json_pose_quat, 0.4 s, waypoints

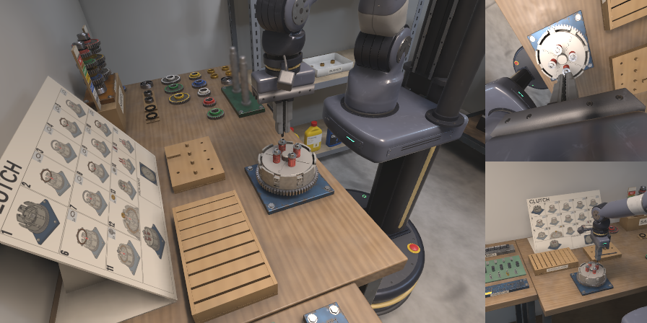R 418 161 1019, 0 1 -100, 100 -7 0, 4. Base. Camera 635 631 1344, -20 -75 -63, -95 31 -8
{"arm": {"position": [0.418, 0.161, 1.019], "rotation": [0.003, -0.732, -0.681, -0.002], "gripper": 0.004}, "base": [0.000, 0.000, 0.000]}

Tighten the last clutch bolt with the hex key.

{"arm": {"position": [0.418, 0.161, 1.016], "rotation": [0.000, -0.327, -0.945, -0.004], "gripper": 0.000}}
